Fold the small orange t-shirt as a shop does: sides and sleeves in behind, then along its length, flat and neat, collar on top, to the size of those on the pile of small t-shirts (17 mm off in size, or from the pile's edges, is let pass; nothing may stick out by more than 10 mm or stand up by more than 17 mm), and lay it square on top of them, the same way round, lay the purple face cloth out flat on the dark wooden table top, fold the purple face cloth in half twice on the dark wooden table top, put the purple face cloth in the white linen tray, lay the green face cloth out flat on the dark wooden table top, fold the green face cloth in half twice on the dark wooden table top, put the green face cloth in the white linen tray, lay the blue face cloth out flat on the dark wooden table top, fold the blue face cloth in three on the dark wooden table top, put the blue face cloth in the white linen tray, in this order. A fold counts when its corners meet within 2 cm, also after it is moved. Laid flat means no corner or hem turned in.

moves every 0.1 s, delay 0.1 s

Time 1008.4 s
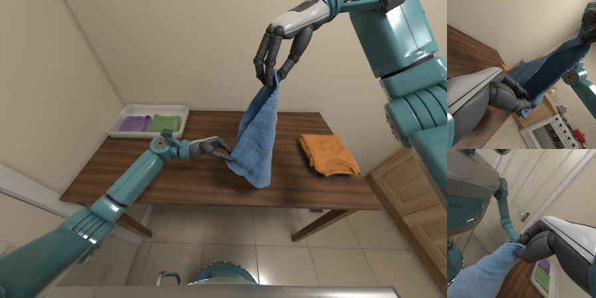C548 R526534328479596480407474474000t516540624i521554625m504554624e586536299 L506585319575492435434486426000t515462625i524449626m504451625e418597270 E500549

Li495515493
hold
hold
Li498516493
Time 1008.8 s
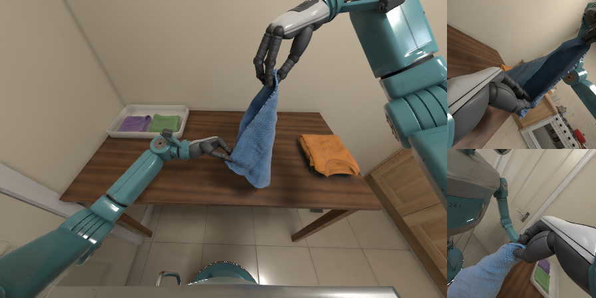C548 R526534328479596480407474474000t516540624i521554625m504554624e586536299 L506585319575492435434486426000t513462625i521450625m504452625e418597270 E500549

hold
Li499516493
hold
hold
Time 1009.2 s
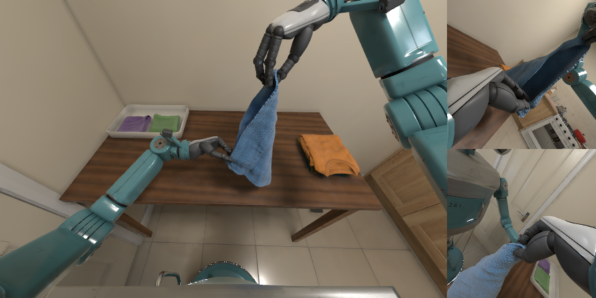C548 R526534328479596480407474474000t516540624i521554625m504554624e586536299 L506585319575492435434486426000t513463625i521450625m504452625e418597270 E500549

hold
hold
hold
hold
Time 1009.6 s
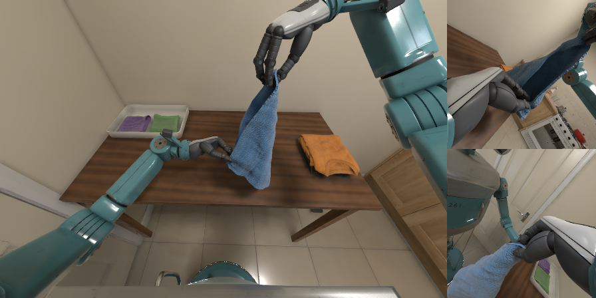C548 R526534328479596480407474474000t516540624i521554625m504554624e586536299 L506585319575492435434486426000t513463625i521450625m504451625e418597270 E500549

hold
hold
hold
hold
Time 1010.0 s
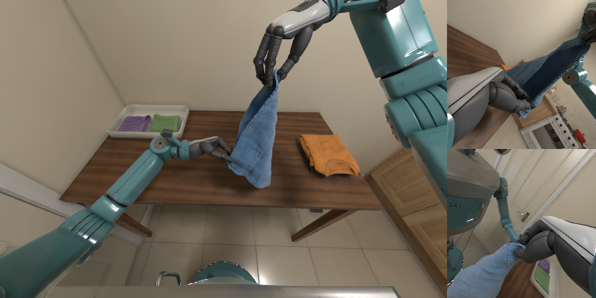C548 R526534328479596480407474474000t516540624i521554625m504554624e586536299 L506585319575492435434486426000t513463625i521450625m504451625e418597270 E500549

L499500499t504478492i498513495m500505497
L498500497t503484495i499507497m500502498
L497500497t502498499i500495500m500493500
L498499497t503508499i501488500m500486500
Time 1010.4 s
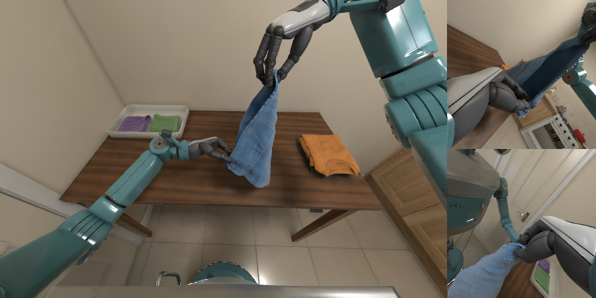C548 R526534328479596480407474474000t516540624i521554625m504554624e586536299 L505585318575492435434486426000t513462625i521447626m504449625e417598269 E500549

Lt502516499i500480499m501479500
L499500500t501522499i500476498m500478499
Lt500514500i500486500m500487500
Lt500506500i500495500
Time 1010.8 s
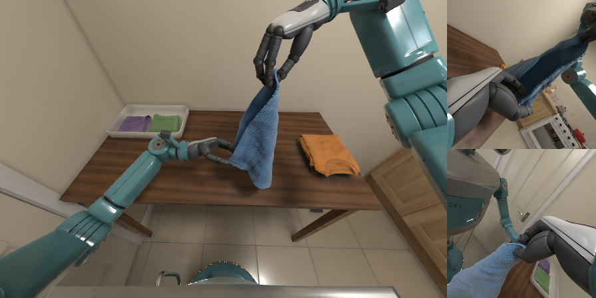C548 R526534328479596480407474474000t516540624i521554625m504554624e586536299 L505585317575492435434486426042t515481624i521424625m504425625e417598269 E500549

Li500501501
hold
hold
hold
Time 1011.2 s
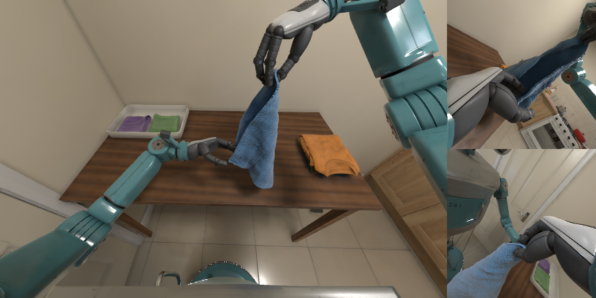C548 R526534328479596480407474474000t516540624i521554625m504554624e586536299 L505585318575492435434486426042t515482624i521425626m504424625e417598269 E500549

hold
hold
hold
hold
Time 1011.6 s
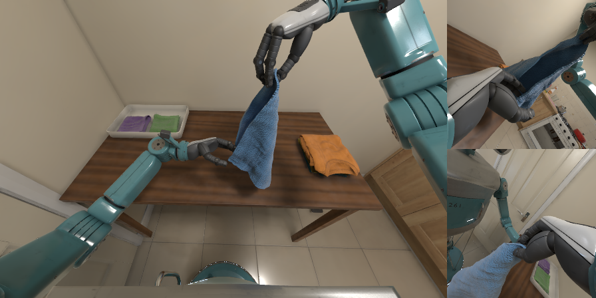C548 R526534328479596480407474474000t516540624i521554625m504554624e586536299 L505585318575492435434486426042t515482624i521425626m504424625e417598269 E500549

hold
hold
hold
hold
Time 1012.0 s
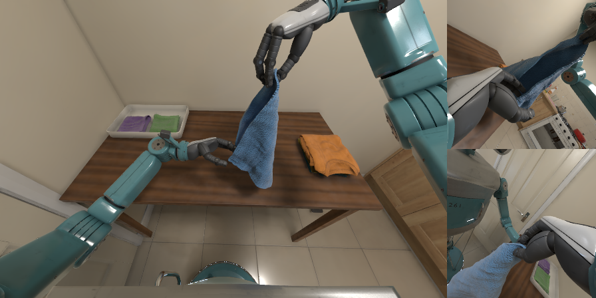C548 R526534328479596480407474474000t516540624i521554625m504554624e586536299 L505585318575492435434486426042t515482624i521425626m504424625e417598269 E500549

hold
hold
hold
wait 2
L499500498
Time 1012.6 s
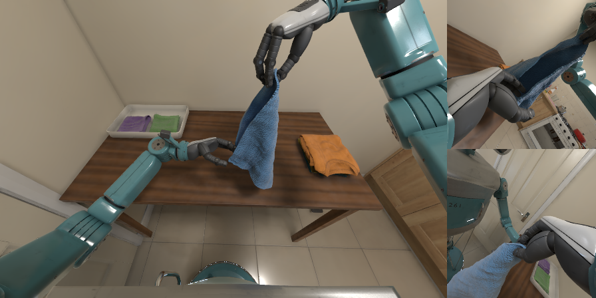C548 R526534328479596480407474474000t516540624i521554625m504554624e586536299 L505585318575492435434486426042t515482624i521425626m504424625e417598269 E500549

L497500497
L495501495500501500500
L494501494
L496501493
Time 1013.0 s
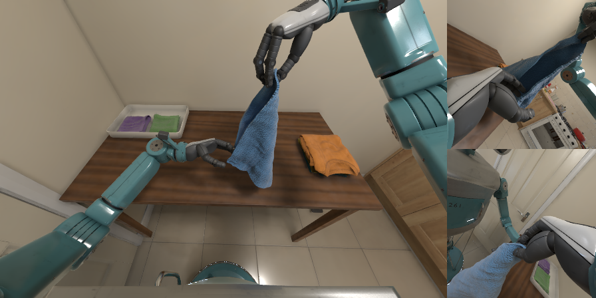C548 R526534328479596480407474474000t516540624i521554625m504554624e586536299 L503586316575492434433486427042t515482624i521425626m504424625e415598268 E500549

L498501492
L500502492
L502502492
L503502492
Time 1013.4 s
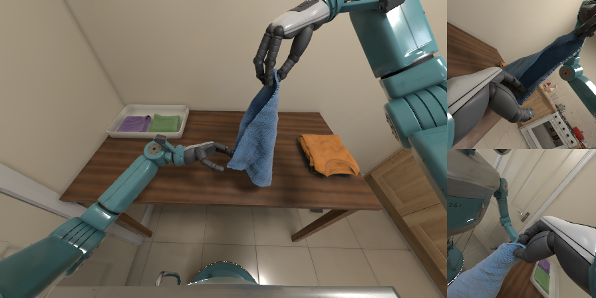C548 R526534328479596480407474474000t516540624i521554625m504554624e586536299 L503586312575492434434486427042t515482624i521425626m504424625e414599265 E500549

L504502492
L505501493
L506501494
L506501496
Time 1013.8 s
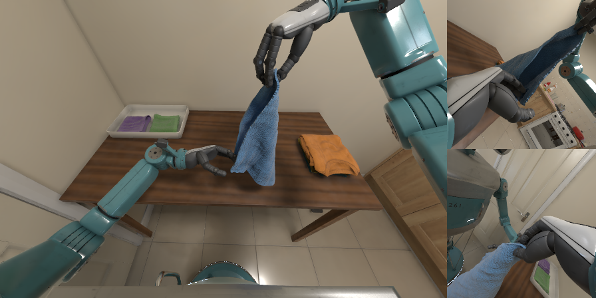C548 R526534328479596480407474474000t516540624i521554625m504554624e586536299 L505587309575492434434486427042t515482624i521425626m504424625e414600263 E500549

L505501497
hold
hold
hold
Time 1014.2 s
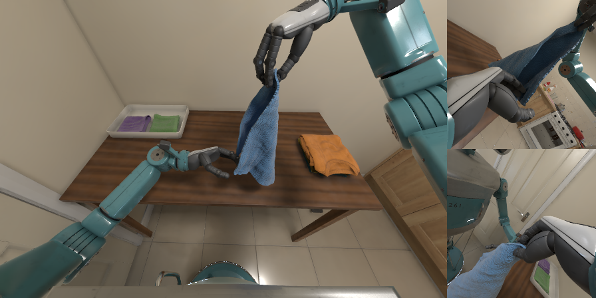C548 R526534328479596480407474474000t516540624i521554625m504554624e586536299 L506587309575492434433486427042t515482624i521425626m504424625e414600263 E500549

hold
hold
hold
hold
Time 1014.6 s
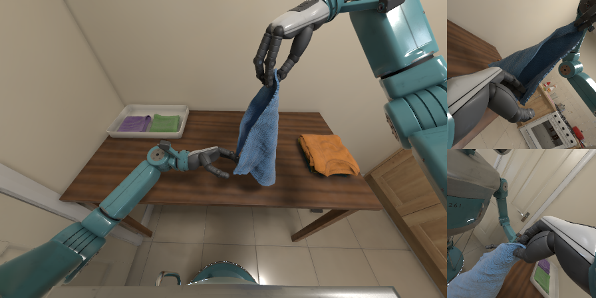C548 R526534328479596480407474474000t516540624i521554625m504554624e586536299 L506587309575492434433486427042t515482624i521425626m504424625e414600263 E500549

hold
hold
hold
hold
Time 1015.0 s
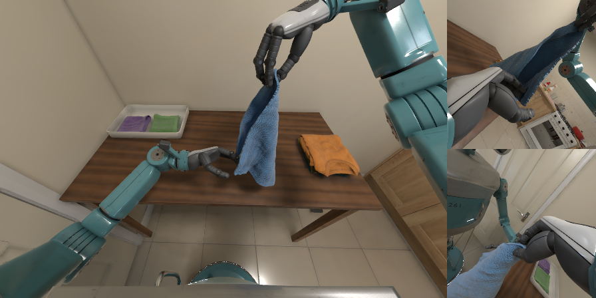C548 R526534328479596480407474474000t516540624i521554625m504554624e586536299 L506587309575492434433486427042t515482624i521425626m504424625e414600263 E500549

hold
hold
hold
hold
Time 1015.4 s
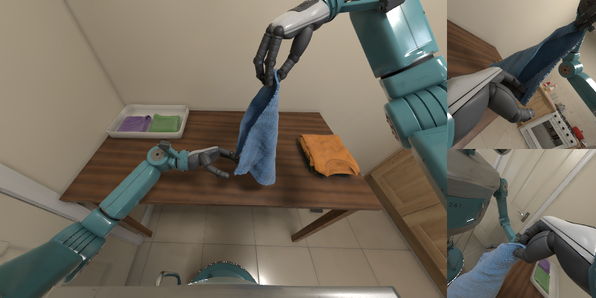C548 R526534328479596480407474474000t516540624i521554625m504554624e586536299 L506587309575492434433486427042t515482624i521425626m504424625e414600263 E500549

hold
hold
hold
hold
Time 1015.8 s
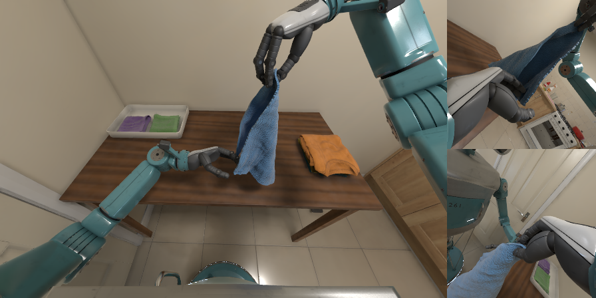C548 R526534328479596480407474474000t516540624i521554625m504554624e586536299 L506587309575492434433486427042t515482624i521425626m504424625e414600263 E500549

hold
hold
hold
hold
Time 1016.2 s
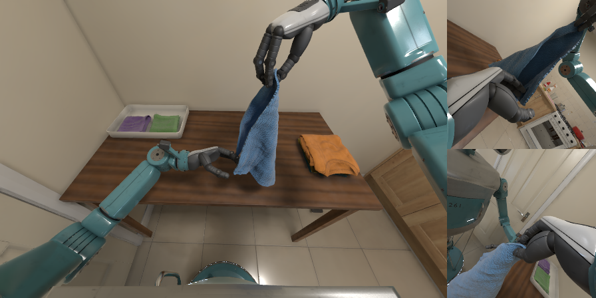C548 R526534328479596480407474474000t516540624i521554625m504554624e586536299 L506587309575492434433486427042t515482624i521425626m504424625e414600263 E500549

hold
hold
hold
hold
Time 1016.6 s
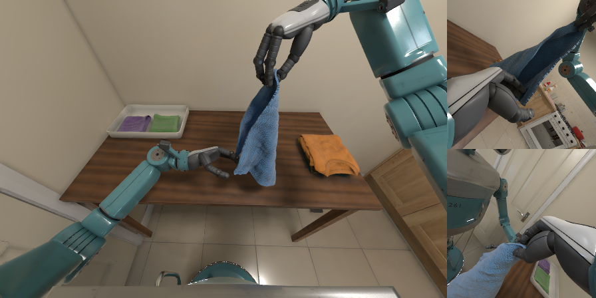C548 R526534328479596480407474474000t516540624i521554625m504554624e586536299 L506587309575492434433486427042t515482624i521425626m504424625e414600263 E500549

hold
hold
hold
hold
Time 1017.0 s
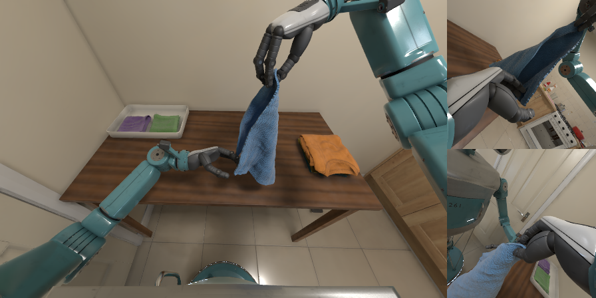C548 R526534328479596480407474474000t516540624i521554625m504554624e586536299 L506587309575492434433486427042t515482624i521425626m504424625e414600263 E500549

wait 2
Le491494505
Le482486511
L500500500e478481514
Le480480514
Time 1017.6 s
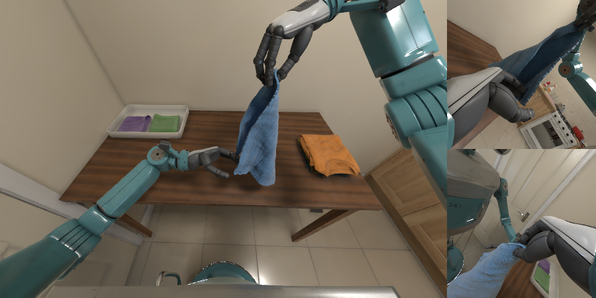C548 R526534328479596480407474474000t516540624i521554625m504554624e586536299 L506587309575492434433487427042t515482624i521425626m504424625e408595267 E500549

Le482480514
Le484480513
L500500499500497500500
L500500498500494500500e489495497
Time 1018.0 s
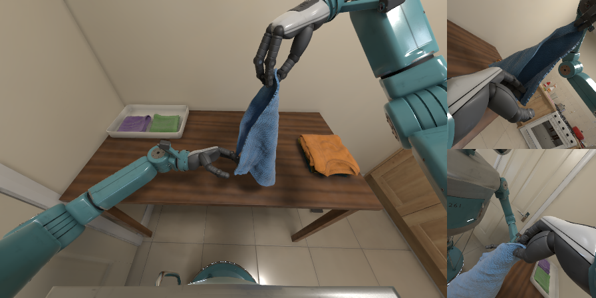C548 R526534328479596480407474474000t516540624i521554625m504554624e586536299 L506587309575492434434486426042t515482624i521425626m504424625e402588271 E500549

L501501496500489500500
L501500496500485500500
L502500495500483500500
L502500494500482500500
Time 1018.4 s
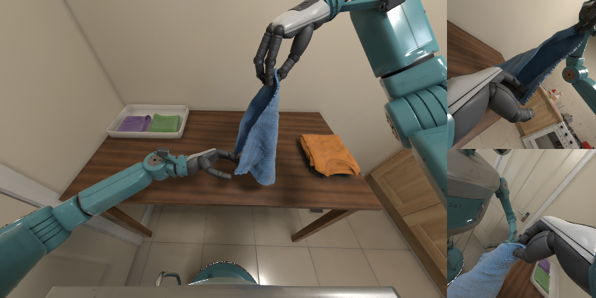C548 R526533328479596480407474474000t516540624i521554625m504554624e586536299 L507587308585492448448486416042t515482624i521425626m504424625e397588266 E500549

L503500495500482500500
L503500495500482500500
L503499496500483500500
L503499496500483500500e493482514
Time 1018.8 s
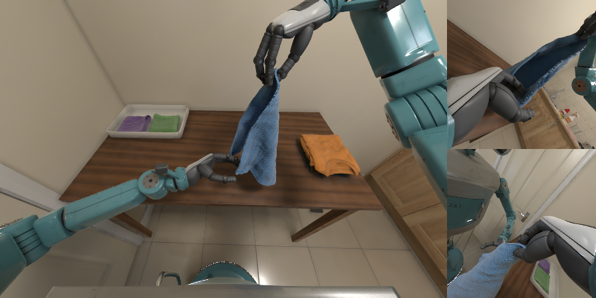C548 R526533328479596480407474474000t516540624i521554625m504554624e586536299 L508587306596492471471486405042t515482624i521425626m504424625e391584265 E500549

L503499497500482500500e500489512
L504500497500482500500
L504500497500482500500
L504501497500482500500
